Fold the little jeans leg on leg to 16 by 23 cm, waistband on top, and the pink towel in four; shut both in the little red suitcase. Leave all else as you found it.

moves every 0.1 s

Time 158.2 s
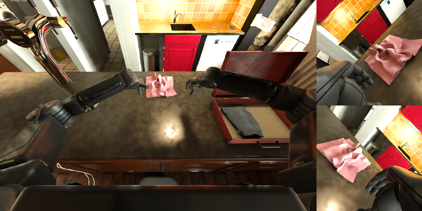C552 R546612366499600505480495598034t512516604i517562605m503563605r490563602l477565592e605557289 L474615368500600505491505401034t513484604i518438605m503437605r489437602l476435592e411577296 E500552

R466503529502497500500 L512495516502492500500
R473503522502498500500 L509497511501494500500
R481502516502498500500 L507497507501496500500
R489501509 L504498503
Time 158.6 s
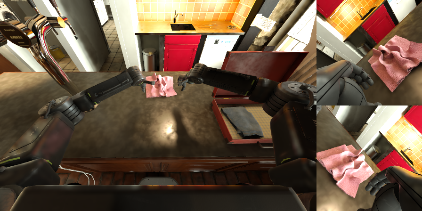C552 R536614374499600506477494597034t512516604i517562605m503563605r490563602l477565592e595558296 L478615373500600506499506400034t513484604i518438605m503437605r489437602l476435592e417577299 E500552

hold
hold
L500499499
hold
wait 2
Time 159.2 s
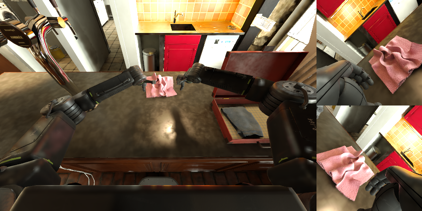C552 R534614376499600507476493597034t512516604i517562605m503563605r490563602l477565592e594559297 L478614374500600507500507400034t513484604i518438605m503437605r489437602l476435592e418577300 E500552

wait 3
R500501499 L500501498
R500507499e498509501 L500507498e502508501
R500516499e498518501 L500515498e502516501
R500525498e498526501 L500524499e502525500
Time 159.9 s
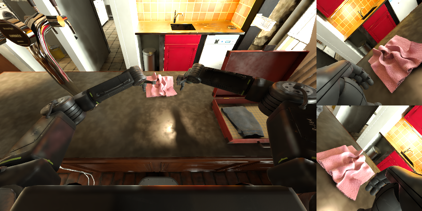C552 R535615377499600507476493597034t512516604i517562605m503563605r490563602l477565592e594559298 L479615374500600507500507400034t513484604i518438605m503437605r489437602l476435592e418577300 E500552

R500531499e498530501 L500531499e502528500
R500531499e498530501 L499532499e502529500
R500528499e498528501 L499528499e501528500
R500525498e498527501 L499525499e501527501
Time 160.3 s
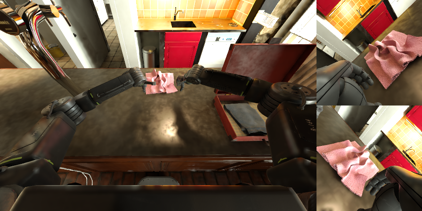C552 R535616376499600507476493597034t512516604i517562605m503563605r490563602l477565592e593561297 L479616374500600507500507400034t513484604i518438605m503437605r489437602l476435592e418579300 E500552

R500526498e498528501 L500526499e502528501
R499527498e498529501 L500527498e502528501
R499525499e498528501 L500525499e501527501
R499518499e499523501 L499518499e501523501
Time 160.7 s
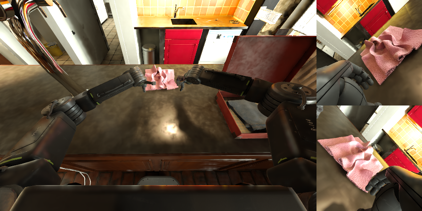C552 R535616376499600507476493597034t512516604i517562605m503563605r490563602l477565592e593561297 L479616374500600507500507400034t513484604i518438605m503437605r489437602l476435592e418579300 E500552

R500509499 L499510499
hold
hold
hold
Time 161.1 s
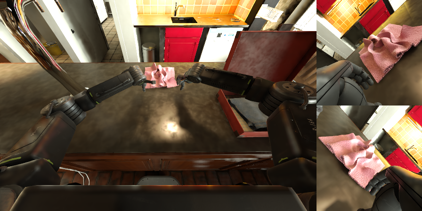C552 R535614376499600507476493597034t512516604i517562605m503563605r490563602l477565592e594559297 L478614374500600507500507400034t513484604i518438605m503437605r489437602l476435592e418577300 E500552

hold
hold
R499500504 L501500504
R499500510500499500500 L501500509
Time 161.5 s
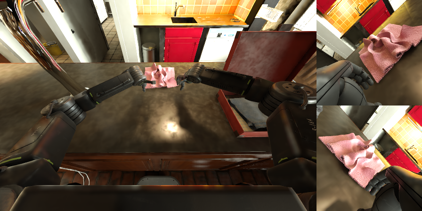C552 R535614377499600507476493597034t512516604i517562605m503563605r490563602l477565592e593559298 L479615374500600507500507400034t513484604i518438605m503437605r489437602l476435592e419577300 E500552

R498502517 L502502516500499500500
R498503522500498501500 L502504520
R498506524 L503506522
R498507524500498500500 L502507521501499500500
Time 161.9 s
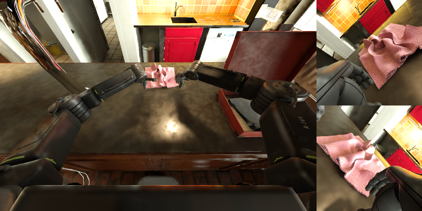C552 R534616384498600506474493596034t512516604i517562605m503563605r490563602l477565592e588560300 L479616381500600506501506400034t513484604i518438605m503437605r489437602l476435592e424577302 E500552

R498508522501498500500 L502509519501499499500
R498509520501498500500 L502510518501498499500
R498511518501498500500 L501511516
R498512516 L501512514
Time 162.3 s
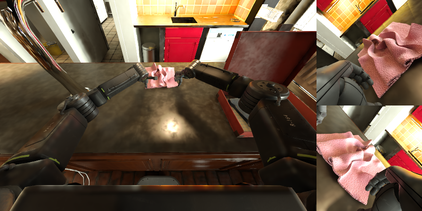C552 R534619392498600506472493596034t512516604i517562605m503563605r490563602l477565592e581563303 L480620388500600506502506400034t513484604i518438605m503437605r489437602l476435592e430577304 E500552

R498513514501498500500 L501513512501499500500
R498514511500498500500 L500514511
R499516509 L501515509
R499517508 L500516507
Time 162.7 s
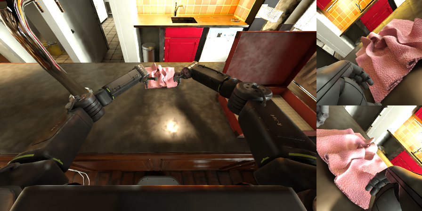C552 R533624397497600506469494595034t512516604i517562605m503563605r490563602l477565592e573566305 L481625392500600507503507400034t513484604i518438605m503437605r489437602l476435592e435578305 E500552

R499518504 L500516504
R499516501 L499515502
R499513499 L499512500
R499509498 L499509499500499500500
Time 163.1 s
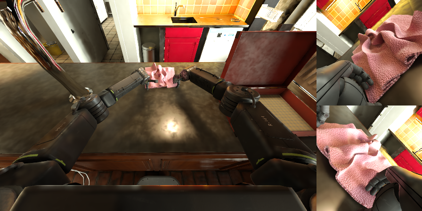C552 R533630398497600506469494595034t512516604i517562605m503563605r490563602l477565592e568570306 L481630394500600507503507400034t513484604i518438605m503437605r489437602l476435592e438579304 E500552

R500505498501500500500
Rt501500500
Ri501500501m500500501 Lt500501500m500501500
hold
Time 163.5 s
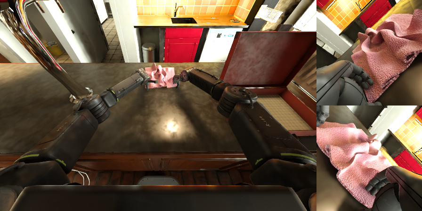C552 R533631399497600507469493595033t512516604i518563605m503563605r490563602l477565592e567571307 L481631395501600507504507400033t513483604i518437605m503437605r489437602l476435592e439580305 E500552

R499504499 L500503499t500502501
Rt501499501
hold
Rt501501501i500496500m500497500r500497500l500498500 Lt500499500i500502500m500503500r500503500l500502500
Rt501505500i500493500m500495500r500495500l500496500 Lt500496500i500504500m500505500r500505500l500504500
Rm500495500r500495500l500496500 Lt500495500i500504500m500505500r500505500
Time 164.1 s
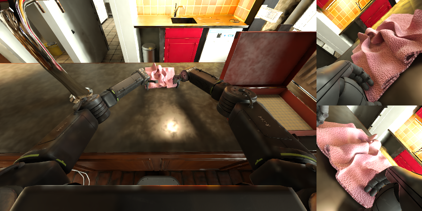C552 R533631399497600506469493595031t512517605i518560606m503560605r490561602l477563592e567571307 L481631395501600507504507400031t513482605i518439605m504439605r489439602l476437592e439580306 E500552

Rt501506500i500493500m500495500r500495500l500495500 Li500504500m500505500r500505500l500505500
Ri500492499m500495500r500495500l500495500 Lt500495500i500504500m500505500r500505500l500505500
Rt501506500i500492499m500495500r500495500l500495500 Lt500494500i500504500m500505500r500505500l500505500
Rt501507499i500493499m500495500r500495500l500495500 Lt500494500i500504500m500505500r500505500l501506500
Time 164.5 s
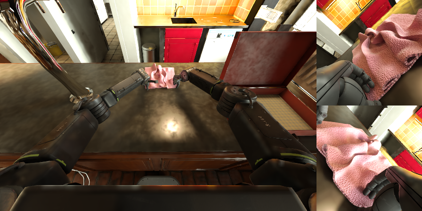C552 R533631400497600506469493595021t512518605i518551605m503553605r490554602l477556592e567571307 L481631395501600507504507400023t512480605i518444605m504445606r489446602l476444592e439580306 E500552

Rt501508499i500494500m500495500r500495500l500494500 Lt500493499i500504500m500506500r500505500l501506500
Rt501508499i500495500m500495500r500495500l500494500 Lt500492499i500505500m500506500r500505500l500506500
Rt501507500i500494500m500495500r500494500l500494500 Lt500492499i500505500m500506499r500506500l500506500
Rt500505500i500494499m500495500r500494500l500494500 Li500505500m500506499r500506500l500506500
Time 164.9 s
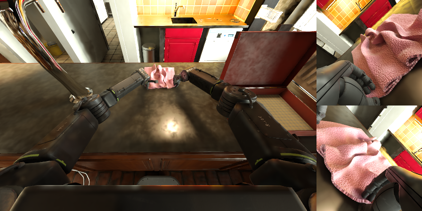C552 R533631400497600507469493595010t513525604i518546606m503548605r490549602l476550592e567571307 L481631395500600507504507400013t513475605i517448605m504449606r489451602l477450592e440580305 E500552

Rt500505500i500494499m500495500r500494500l501494500 Lt500494500i500505500m500501500r500506500l500506500
Rt500505500i500499500m500495500r500494500l501494500 Lt500494500i500505500r500506500l500506500
Rt500506500m500496500r500494500l500494500 Lt500494500i500506500r500506500l500506499
Rt500507500m500495500r500495499l500495500 Lt499493499i500502499r500505500
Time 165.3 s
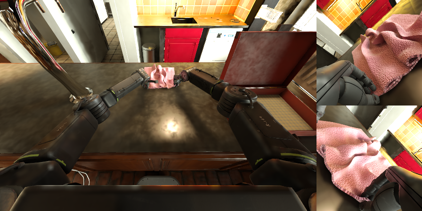C552 R533631400497600507469492595003t513528605i518543606m503544605r490541603l476542592e567571307 L481630395501600508504508400008t513470605i518451607m504450606r489460603l476459592e439580305 E500552

Rt500508499m500501500 Lt499492499
Rt500509499m500501500 Lt499491499
Rt501513496i499493498m500496499r500499500 Lt501482493i499513496m500505498r500497499l500497500
Rt503529486i498484493m501491496 Lt503467481i499523491m500511495r500497499
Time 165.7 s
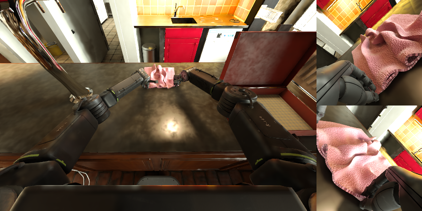C552 R533631400497600507469492595001t513531606i518544606m503544606r490538602l477540592e567571307 L481631395500600508504508400002t514465605i517453605m503449606r489461602l477459591e439580306 E500552

Rt506542473i497475487m501486493 Lt506458469i498529486m501515493r500498500l500498500
Rt507544469i497473485m501486492 Lt506460470
Ri497474485
Rt507543470
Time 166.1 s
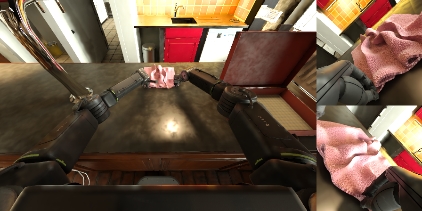C552 R533631400497600507469492595000t513533605i518543606m504542605r490538602l477540592e567571307 L481631395501600507504507400000t514456601i518456605m505456603r489459602l477457591e439580305 E500552

Rm501487493
Lt506471478
Li497523487
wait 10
L501501499500500501500t505475482i497520490m500504498r500498500l500499501
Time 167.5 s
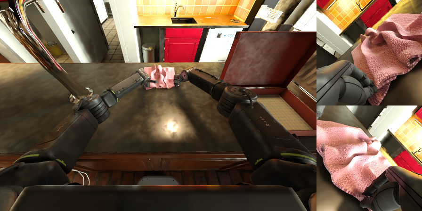C552 R533631400497600507469492595000t513533605i518543606m503541604r490538602l477540592e567571307 L481631395500600507504507400000t513455601i519456605m505457603r489459602l477457591e439580305 E500552

L501499499t502494495i499505497m500495501r500492500l498492502
L501495498501500500500t500519503i499487500m500489501r499483501l499483501
L500491498502500500500t500530504i500483500m499485502r500481500l501481500
L499489498503500500500t500527504i499482499
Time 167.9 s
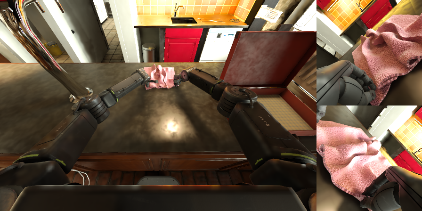C552 R533631399497600507469493595000t513533605i518543606m503541604r490538602l477540592e567571307 L481629394500600509504508400008t513468603i518447605m504448604r489445603l475443593e438580305 E500552

L499489497504500500500i499490500m499490502r501492499l502493499e490496501
L500491495504500500500l500497499
L500492492504500500500
L500493491504500500500l500499500
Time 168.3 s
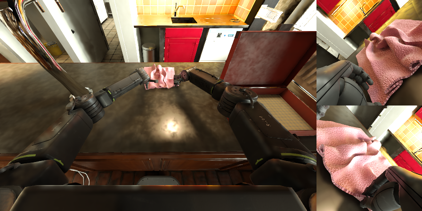C552 R533630399497600507469493595000t513533605i518543606m503541604r490538602l477540592e567570306 L481625393500599513504513401034t513484604i517437605m503438606r490437602l477436592e434579305 E500552

L499495490
L499497492503500500500
L499498493
L500499496
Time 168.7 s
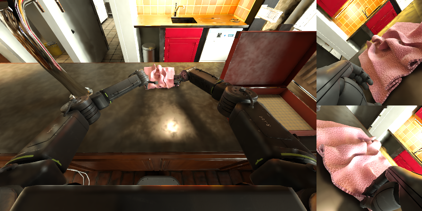C552 R533630399497600507469493595000t513533605i518543606m503541604r490538602l477540592e567570306 L480624390500599517504517402034t513484604i517437605m503438606r490437602l477435592e430580303 E500552

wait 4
L500500500
hold
hold
L500502502
L499504503499499500500
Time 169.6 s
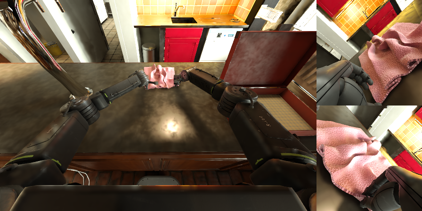C552 R533630399497600507469493595000t513533605i518543606m503541604r490538602l477540592e567570307 L480624390500598517504517402034t513484604i517437605m503438606r490437602l477435592e430580303 E500552

L499508504498498500500
L499510504498497500500
L499512504498496500500
L499512504
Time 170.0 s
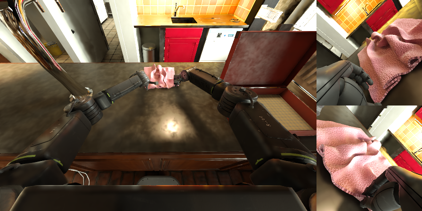C552 R533630399497600507469493595000t513533605i518543606m503541604r490538602l477540592e567570307 L480627392499599515507515401034t513484604i517437605m503438606r490437602l477435592e433580304 E500552

L500511503499498500500
L500510501
L500508500
L500507500
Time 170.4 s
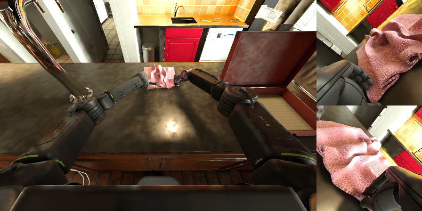C552 R533630399497600507469492595000t513533605i518543606m503541604r490538602l477540592e567571307 L480630392499599514509514401034t512484604i517437605m503438606r490437602l477435592e435581304 E500552

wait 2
Lt501501501
Lt501501501
hold
Lt501499501i500502500m500504500r500503500l500502500
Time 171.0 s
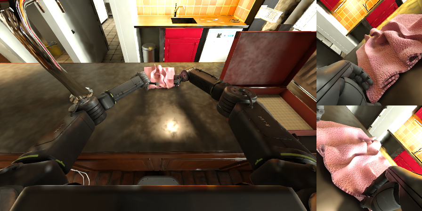C552 R533630400497600507469492595000t513533605i518543606m503541604r490538602l477540592e567571307 L480630393499599513509513401034t512483604i517437605m503438606r490437602l477435592e436581305 E500552

Lt501497500i500504500m500506499r500505500l500504500
Lt501496500i500504500l500504500
Li500504500m500506500r500505500l500504500
Li500504500r500505500l500504500
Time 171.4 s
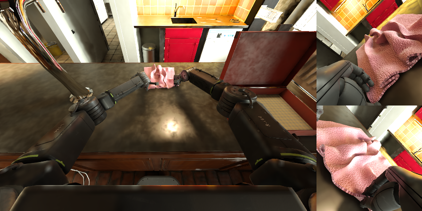C552 R533630400497600507469492595000t513533605i518543606m503541604r490538602l477540592e567571307 L480630393499599513509513401029t512483604i517441605m503443605r490441602l477439592e436581305 E500552

Li500504500m500504500r500505500l500505500
Lt501496500i500504500m500505500r500505500l500505500
Li500504500m500505500r500505500l500505500
Lt501495500i500504500m500505500r500505500l500506500
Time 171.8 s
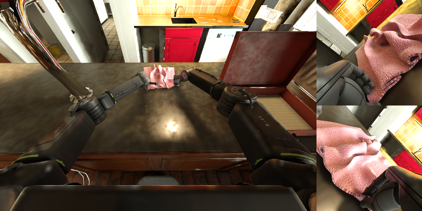C552 R533630400497600507469492595000t513533605i518543606m503541604r490538602l477540592e567571307 L480630393499599513509513401023t512483604i517445605m503448606r490447602l477445592e436581305 E500552

Lt501500500i500505500m500506499r500505500l500506500
Li500505500m500506499r500505500l500506500
Li500505500m500506500r500505500l500506500
L499507500i500505500m500505500r500505500l500506500
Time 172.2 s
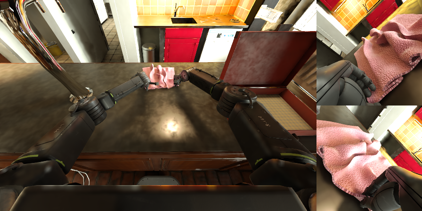C552 R533630400497600507469492595000t513533605i518543606m503541604r490538602l477540592e567571307 L480630393499599513509513401018t512483604i517451605m503455605r490454602l476453592e436581305 E500552

Li500505500m500505500r500505500l500506500
Li500506500m500506500r500505500l501506500
Li500506499r500505500
Li500506498m500504499
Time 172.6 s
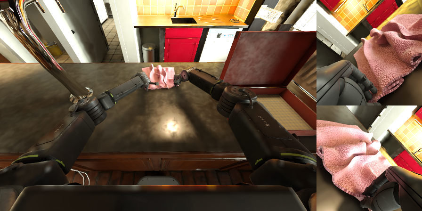C552 R533630400497600507469492595000t513533605i518543606m503541604r490538602l477540592e567571307 L480630393499599514509514401012t512484604i517457606m503460606r490460602l477460592e436581305 E500552

Lt501489499i500505498m500503498
Lt503472493i499512495m501506496
Lt505458482i498519490m501510494
Lt506458477i498521487m502512493
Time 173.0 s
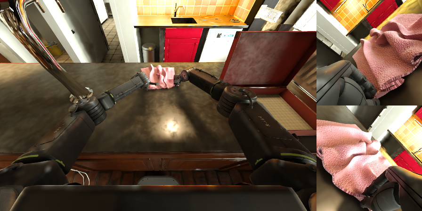C552 R533630400497600507469492595000t513533605i518543606m503541604r490538602l477540592e567571307 L480630393499599514509514401001t512476604i517462604m504462604r490462602l477460592e436581305 E500552

Lt506460477i497522486m501512493
hold
Lt506460477i497523485
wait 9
Li496524485
hold
hold
